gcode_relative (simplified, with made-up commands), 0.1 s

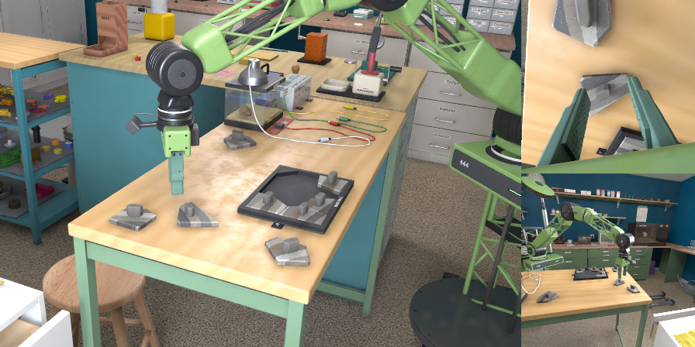R 1072 89 67, -1 1 -100, -14 -99 0, 46. Base. Camera 1306 1069 554, -36 -84 -41, -93 37 6

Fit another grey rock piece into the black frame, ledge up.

G91 G1 X20.6 Y-1.7 Z-4.2 A-0.2 B0.1 C-3.2 S45.9
